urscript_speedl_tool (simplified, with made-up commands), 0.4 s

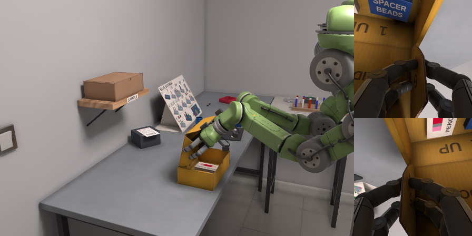R 122 521 1338, -62 68 39, -56 -3 -83, 0, tips 19 -13 145, 18 0 142, -18 6 145, -18 -6 146. L 39 520 1152, -71 68 19, -24 3 -97, 0, tips 19 14 146, 18 1 144, -18 -6 145, -18 7 146. Base. Camera 1525, -1 31 95, 100 2 0

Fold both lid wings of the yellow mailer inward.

right: speedl(in_tool([0.064, -0.012, -0.006, -0.10, -0.79, 0.10]), a=5)
right: rq_move(255)
right: set_thumb([0.000, 0.000, 0.000])
right: set_index([0.000, 0.000, 0.000])
right: set_middle([0.000, 0.000, 0.000])
right: set_ring([0.000, 0.000, 0.000])
left: speedl(in_tool([0.065, 0.011, -0.006, 0.09, -0.77, -0.09]), a=5)
left: rq_move(255)
left: set_thumb([0.000, 0.000, 0.000])
left: set_index([0.000, 0.000, 0.000])
left: set_middle([0.000, 0.000, 0.000])
left: set_ring([0.000, 0.000, 0.000])
set_base([0.000, 0.000, 0.000])
